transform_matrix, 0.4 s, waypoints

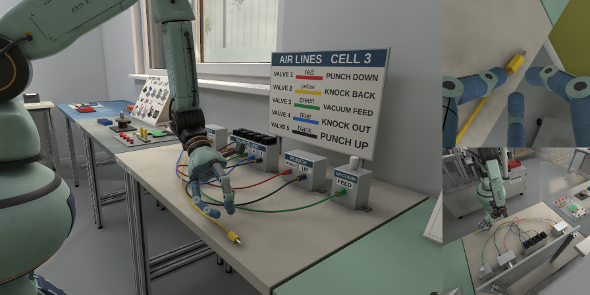R 330 -239 50, -9 -78 -62, -89 -22 40, 22, tips 0 -19 147, 16 9 147, -17 9 147. Base. Camera -2 -705 349, 55 79 -28, 82 -57 0
matrix: 0.450 -0.889 -0.088 0.330 -0.585 -0.219 -0.780 -0.239 0.674 0.403 -0.619 0.050; gripper: 0.022; thumb: 0.000 -0.019 0.147; index: 0.016 0.009 0.147; middle: -0.017 0.009 0.147
base: 0.000 0.000 0.000

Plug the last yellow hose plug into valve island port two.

matrix: 0.467 -0.882 -0.060 0.321 -0.568 -0.248 -0.785 -0.275 0.677 0.401 -0.617 0.036; thumb: 0.000 -0.020 0.147; middle: -0.017 0.009 0.146
